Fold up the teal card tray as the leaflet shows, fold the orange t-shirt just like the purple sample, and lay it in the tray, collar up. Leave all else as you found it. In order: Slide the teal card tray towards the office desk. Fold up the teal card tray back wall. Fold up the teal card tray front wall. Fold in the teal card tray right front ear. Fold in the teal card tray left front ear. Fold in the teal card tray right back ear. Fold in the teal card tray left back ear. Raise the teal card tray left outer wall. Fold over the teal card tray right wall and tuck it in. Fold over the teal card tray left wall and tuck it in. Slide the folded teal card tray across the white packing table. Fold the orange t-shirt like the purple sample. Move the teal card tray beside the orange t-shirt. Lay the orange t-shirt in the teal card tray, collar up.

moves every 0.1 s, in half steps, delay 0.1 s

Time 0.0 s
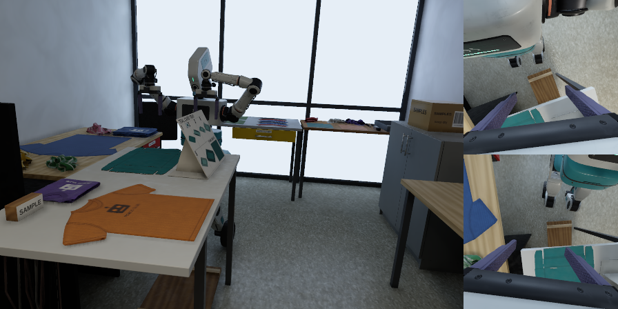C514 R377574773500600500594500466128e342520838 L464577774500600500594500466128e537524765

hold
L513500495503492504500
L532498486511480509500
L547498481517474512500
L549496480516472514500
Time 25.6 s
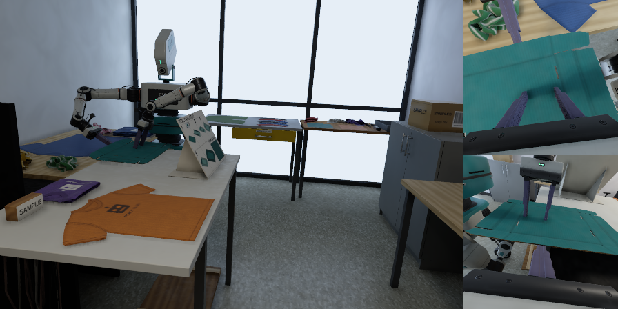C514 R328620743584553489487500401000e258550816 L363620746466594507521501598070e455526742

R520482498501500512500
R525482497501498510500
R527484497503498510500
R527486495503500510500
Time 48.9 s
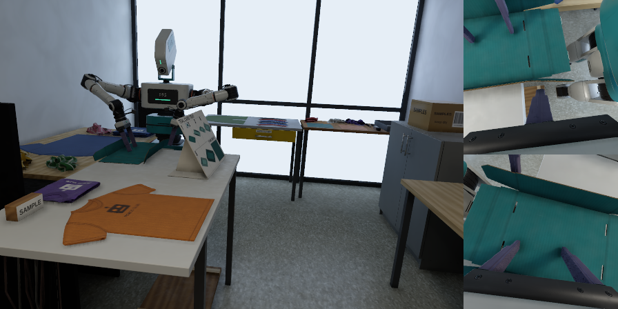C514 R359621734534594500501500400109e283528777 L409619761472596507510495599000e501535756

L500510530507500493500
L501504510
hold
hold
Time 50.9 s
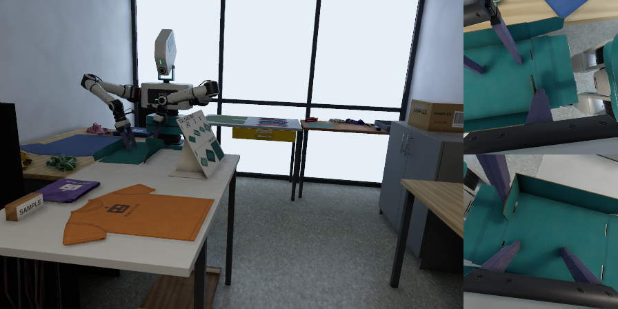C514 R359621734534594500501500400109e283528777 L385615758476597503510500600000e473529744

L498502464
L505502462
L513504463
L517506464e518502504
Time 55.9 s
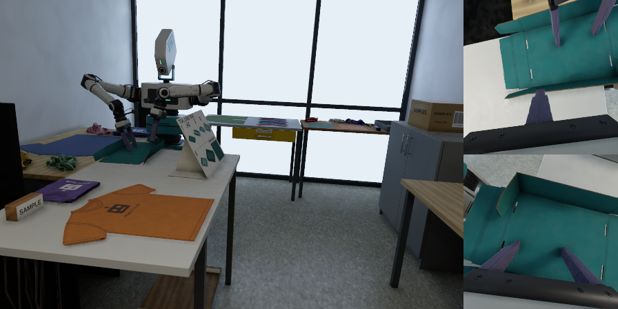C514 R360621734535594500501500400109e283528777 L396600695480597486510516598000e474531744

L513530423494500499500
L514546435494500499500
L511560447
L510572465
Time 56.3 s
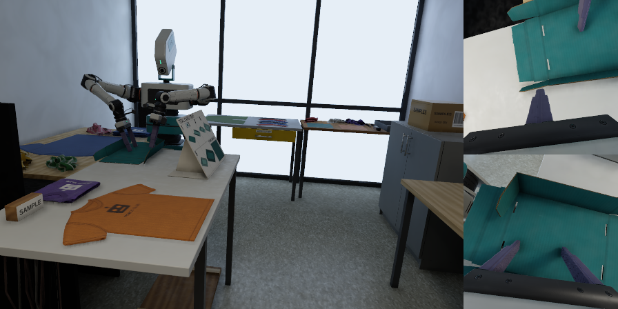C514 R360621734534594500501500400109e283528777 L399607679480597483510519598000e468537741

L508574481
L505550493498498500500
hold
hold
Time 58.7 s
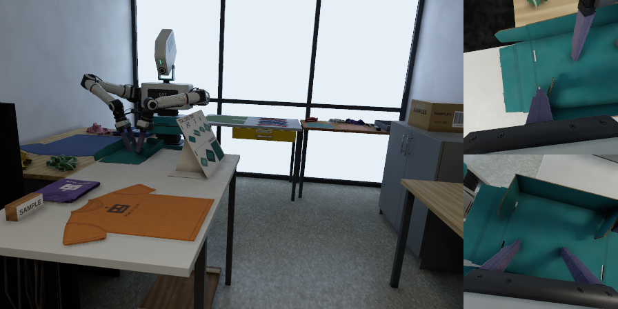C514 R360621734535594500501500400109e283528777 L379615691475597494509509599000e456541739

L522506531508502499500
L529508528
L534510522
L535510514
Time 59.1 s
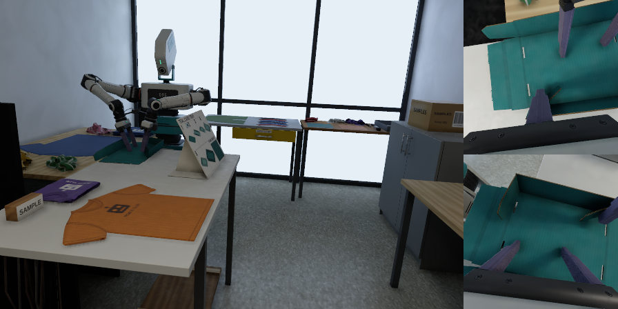C514 R360621734535594500501500400109e283528777 L384616698475597499510504599000e463541740

L531510510
L518506504
L502502500
L479494491
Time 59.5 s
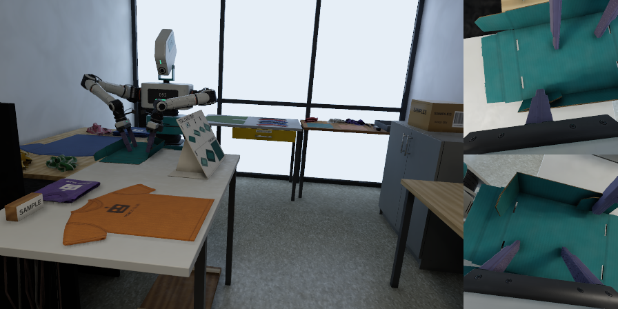C514 R360621734535594500501500400109e283528777 L390617700475597498510504599000e470541741

L458484479
L456478466
L463476459
L475474455
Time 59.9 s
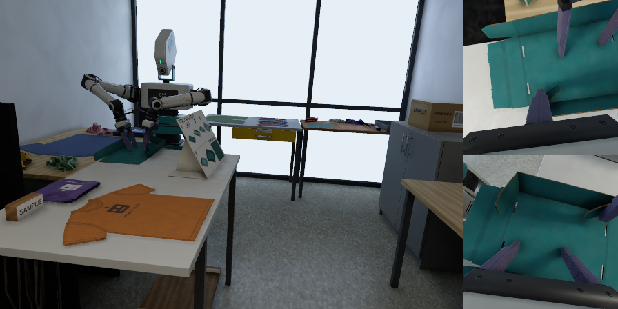C514 R360621734535594500501500400109e283528777 L383614697475597499510503599000e461541739

L487474456
L498470466
L505468476
L503480488
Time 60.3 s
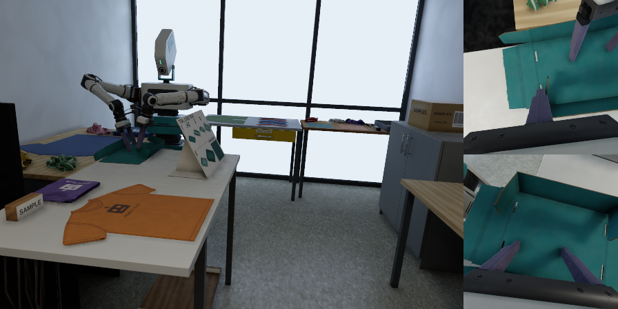C514 R360621734535594500501500400109e283528777 L380608688475597499510503599000e451540739

L500494496
hold
L500502498
hold
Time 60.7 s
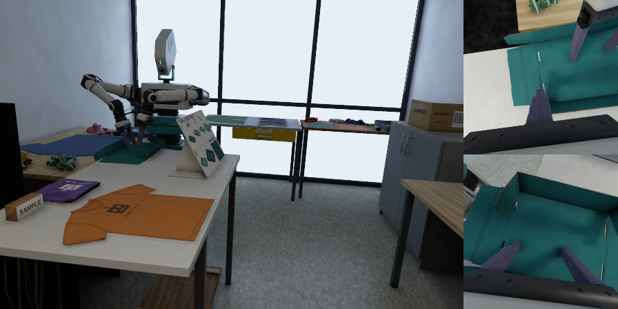C514 R360621734535594500501500400109e283528777 L380605686475597499510504599000e451539739

hold
hold
L500504498
hold
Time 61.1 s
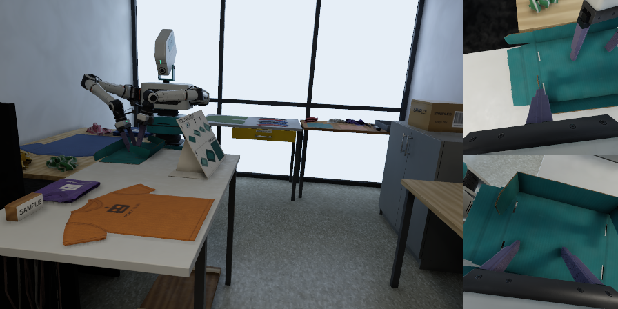C514 R360621734535594500501500400109e283528777 L380605686475597499510504599000e451539739

hold
hold
R497494506 L502492518504500502500
R495470505500502500500 L502484536506498503500
R496450503498504500500 L500484546506498503500
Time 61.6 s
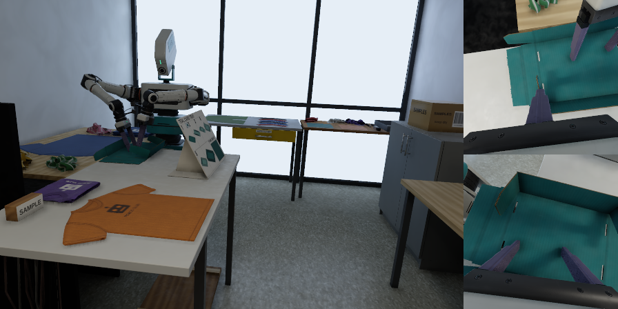C514 R359621735534594501501501400110e282528778 L380605688475597500510503599000e453539739

R491450507 L499492544503500504500
R493470505500502500500 L499498526
L499500508
hold
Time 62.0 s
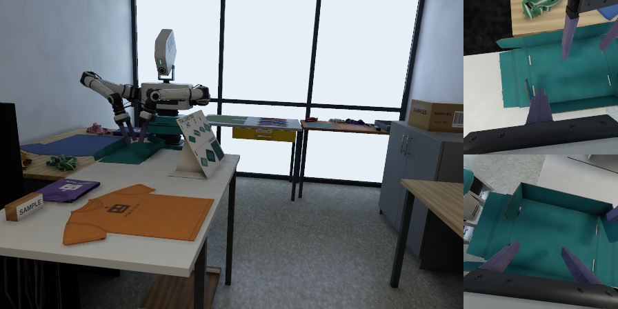C514 R358611736534594499499500400110e280524782 L381602696472596502509501600000e459537740

hold
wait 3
L498500500
hold
hold
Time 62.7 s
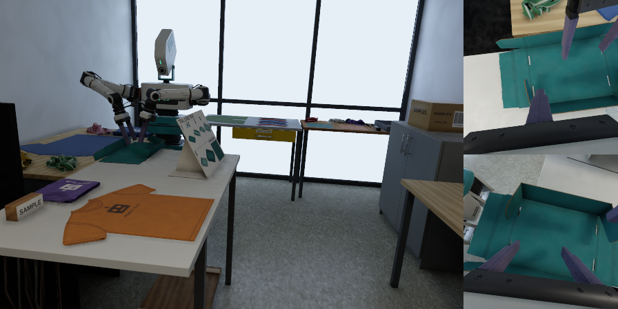C514 R358611736534594499499500400110e280524782 L380602696472596502509500600000e459537740

hold
R489480505500504500460e494484515 L497502522502500502540
R478462511500508502460 L495506544502500504540e530492504
R474456519500508502460 L496506550500500504540
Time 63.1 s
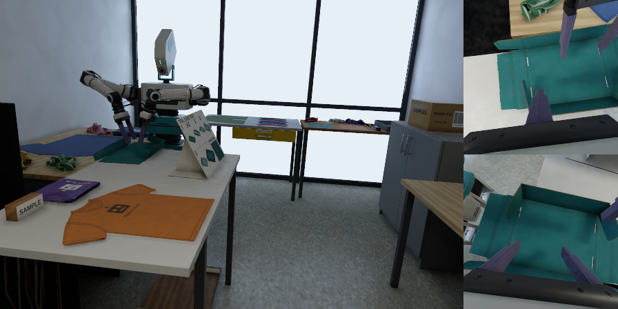C514 R356608736534594498496500400110e279523783 L380603699471596503509500600000e460537740

R471464523502508502500 L496506550502500504540
R468476528502506502460 L494508548502500504540
R470484535502504502460 L494506548501500506540
R469490541504502502460 L494510548502500504540
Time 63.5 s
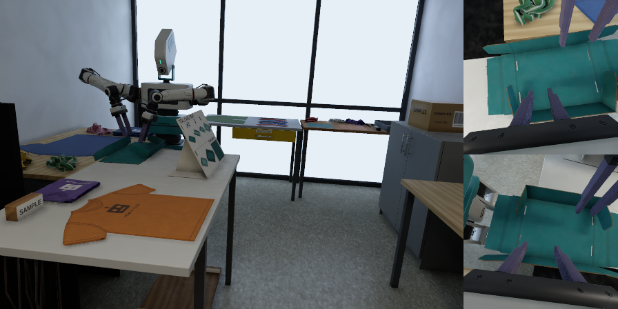C514 R350601742532595497491500400070e274520792 L378604710468595503509500600047e467536741

R468498545504500502460 L493516543502500502540
R468502546504500500460 L493524537502500502536
R468502546504500500460 L494530532
R468504546504498502471e473534541 L495536524
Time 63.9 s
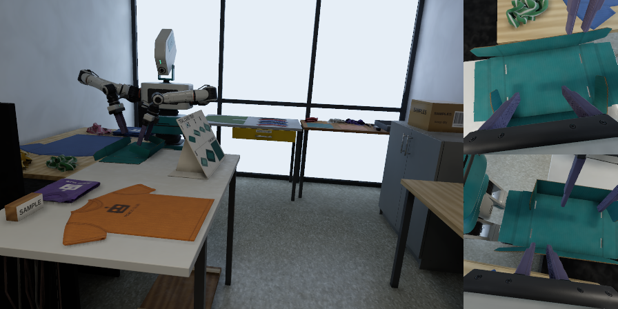C514 R343601752532595499490502400019e268522802 L377608719466594503509500600110e471537742

R468504546504498502500 L496544518
R468506546504500502500 L497548512500502500500
R470508545504500502500 L497544506e496514498
R476516545506500503500 L500532502
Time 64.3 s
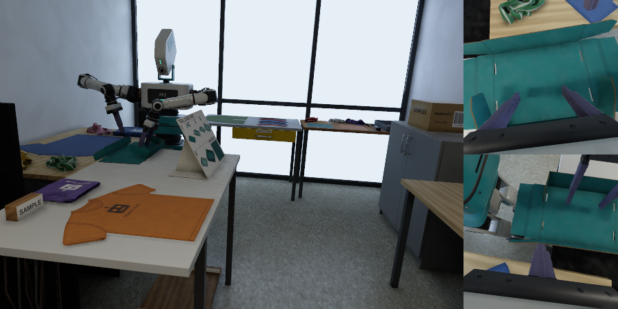C514 R336602762530595501491504400000e262529812 L376618723466594504510500600110e471541741

R481524544506500503500e486538533 L500516500
R483530544506500503500 L500512500
R485530540506500503500 L500510500
R493518525 L500510500
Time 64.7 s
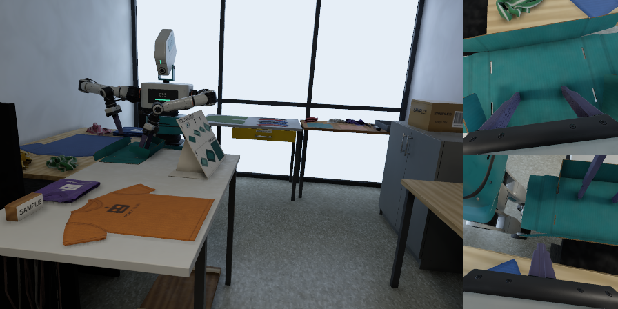C514 R331607772529596504491507401000e258537821 L376621723466594503510500600110e470542741

R497506508
hold
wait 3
R498500498
hold
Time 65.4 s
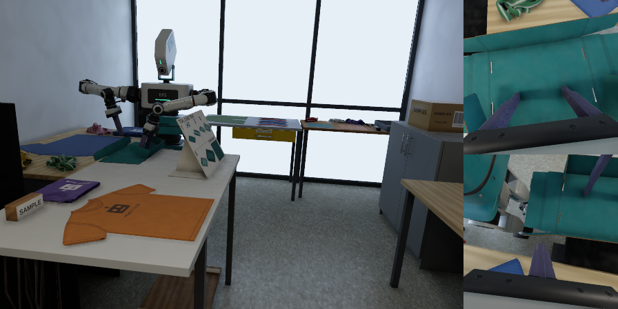C514 R330609774528596505491508401000e258539823 L376621723466594503510500600110e470542741

R498500498
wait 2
L496510498
L492510497
L491510495500502500500
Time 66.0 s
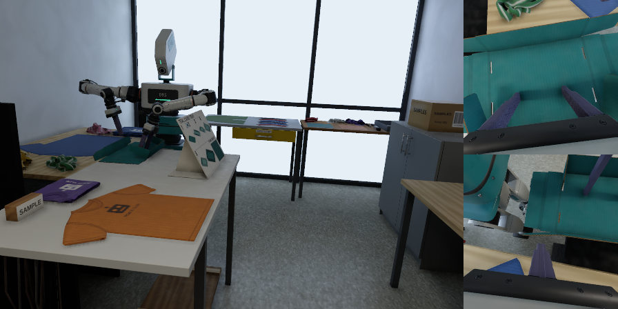C514 R330608774528596505491508401000e258539823 L376621723466594503510500600110e470542741

L490510497
L490510497500504500500
L488510497
L490510497
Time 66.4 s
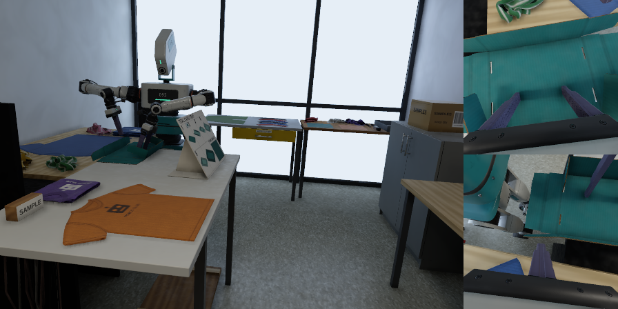C514 R330609774528596505491508401000e258539823 L374621722466594504511500599110e468543740

L490510497500502500500
L488510497
L490510497500504500500
L494512497
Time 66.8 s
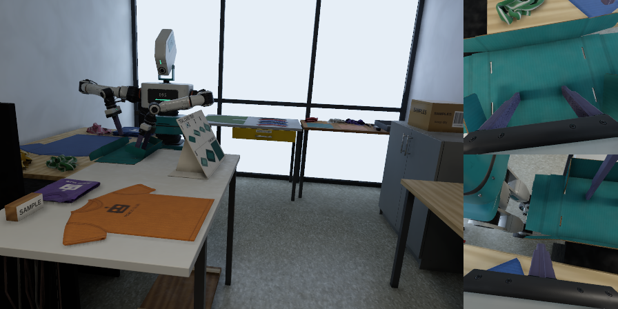C514 R330608774528596505491508401000e258539823 L371621721466594504512500599110e465543740

L498514500
L498516500
L498518500
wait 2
R498518498
R498534498502502502500
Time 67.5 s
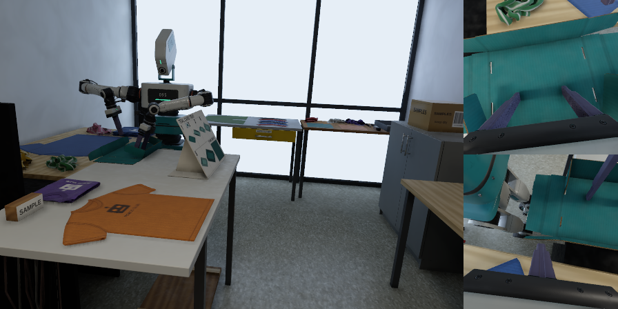C514 R330608774528596505491508401000e258539823 L371621721466594505513500599110e465544740

R498538498
R498538498500504504500
R498538498
R502534498500502502500
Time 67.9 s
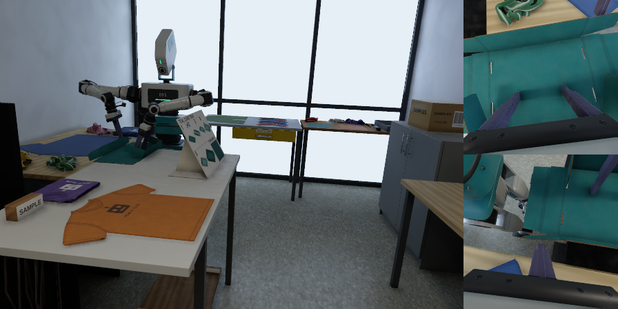C514 R330616774526596505489508401000e258540821 L371621721466594505513500599110e465543740

R518518504
R535500510
R539490507
R538490503498500500500
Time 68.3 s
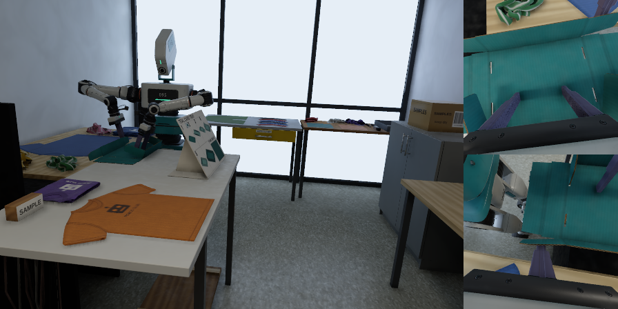C514 R334620775525597505488508401000e259539817 L371621721466594505513500599110e465543740

R535492496496500500500
R533492492496500500500
R534492486496500500500
R534492482496500500500
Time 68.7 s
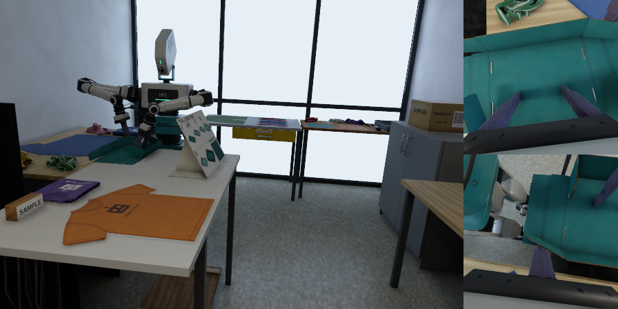C514 R342618775525597502488506401000e261536809 L371621721466594505513500599110e465543740

R531492476496500500500
R528492467496500500500
R523492460496500500500
R517494458496500500500
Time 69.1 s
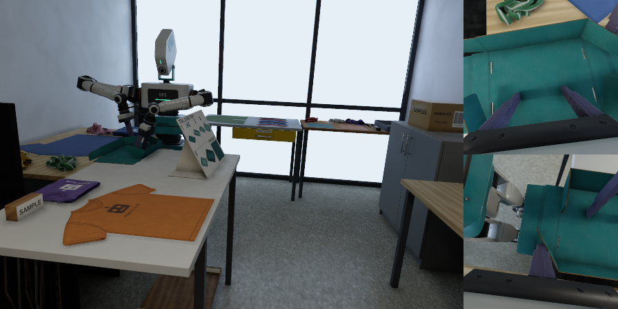C514 R349616770524597499488503401000e266532799 L371621721466594505513500599110e465543740

R511496457496500500500
R505498458
R499500462498500500500
R494500463
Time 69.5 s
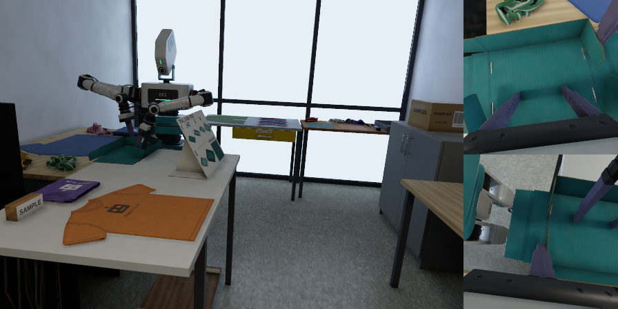C514 R352615761524597497488500401000e270530793 L371621721466594505513500599110e465543740

R490502463
R486504464
R480506467
R474506469
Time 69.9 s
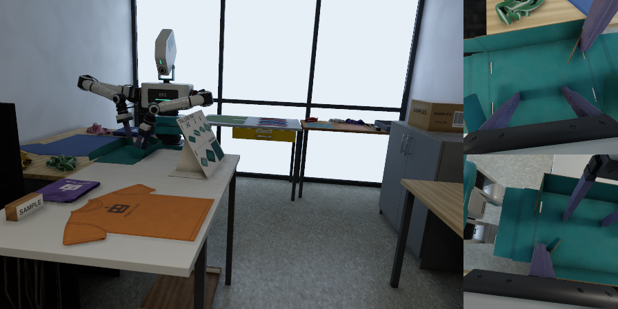C514 R350615754524597497488500401000e270531791 L371621721466594505513500599110e465543740

R469506470
R467508474
R468510482
R475508491
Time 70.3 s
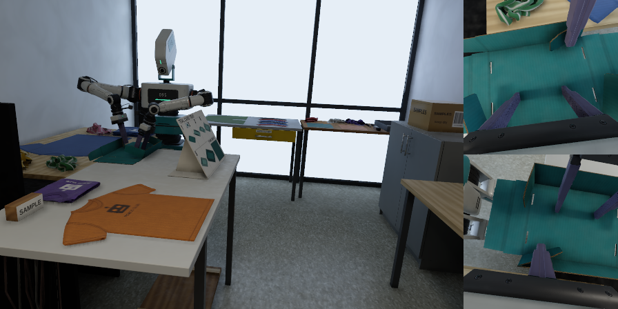C514 R344616747525597497488500401000e269533793 L371621721466594505513500599110e465543740

R487504494
R498500498
R515492506
R532482516e511476489
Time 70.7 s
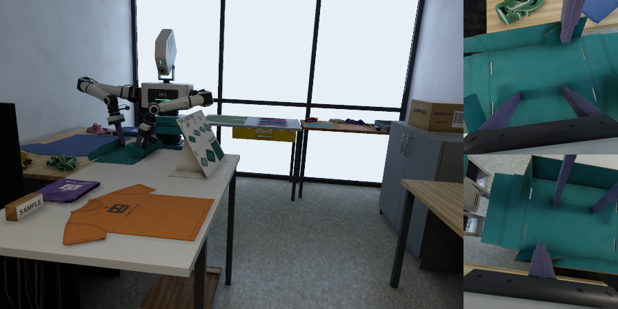C514 R341617746525597497488500401000e268534794 L371621721466594505513500599110e465544740

R539476527e511478489
R536476539e506482497
R523478543
R511476542
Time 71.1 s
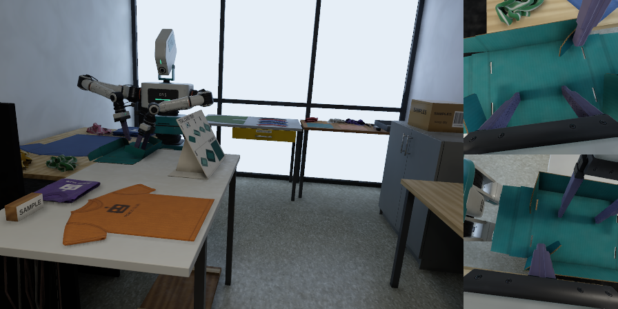C514 R349612753524597496488499401000e270530793 L371621721466594505513500599110e465543740

R502470531
R496468520
R495480509
hold
